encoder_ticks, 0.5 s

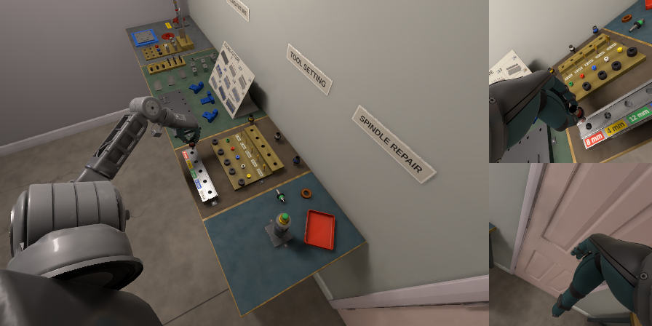R joints -1 70 49 136 85 -107 31, 344 -400 484, 0 0 -100, 100 0 0, 96, tips 15 -12 123, 21 106 124, 4 106 125, -13 107 122. L joints -33 30 57 98 69 -71 -44, 260 663 107, 0 0 -100, -100 1 0, 8, tips 14 -32 124, 25 -59 126, 6 -51 123, -10 -43 56. Torso joints 691. Base. Head 63 56. Camera 192 63 784, 25 50 -83, 89 -45 0
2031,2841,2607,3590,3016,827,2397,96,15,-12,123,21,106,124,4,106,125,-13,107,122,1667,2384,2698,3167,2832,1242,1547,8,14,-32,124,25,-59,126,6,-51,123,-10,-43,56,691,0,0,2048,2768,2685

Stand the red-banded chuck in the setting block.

2031,2842,2607,3591,3016,828,2397,96,15,-12,123,21,106,124,4,106,125,-13,107,122,1665,2375,2698,3138,2839,1254,1510,0,18,-45,121,22,-47,121,6,-50,122,-10,-44,56,691,0,0,2048,2767,2684
